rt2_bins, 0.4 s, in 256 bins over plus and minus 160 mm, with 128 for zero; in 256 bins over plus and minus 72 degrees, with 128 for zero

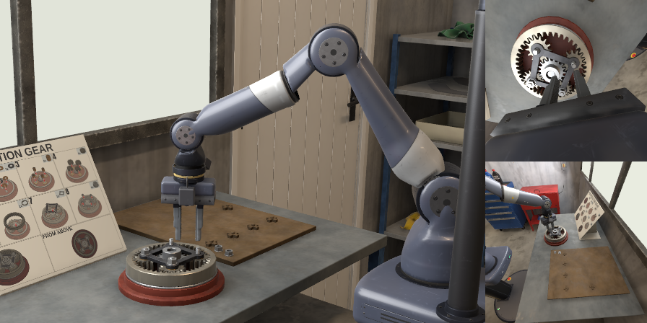R 504 272 116, 0 0 -100, -81 -59 0, 31. Base. Camera -532 1414 673, 60 -76 -25, -78 -62 2

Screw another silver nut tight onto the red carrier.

0 138 57 110 127 128 185 183 128 128 128
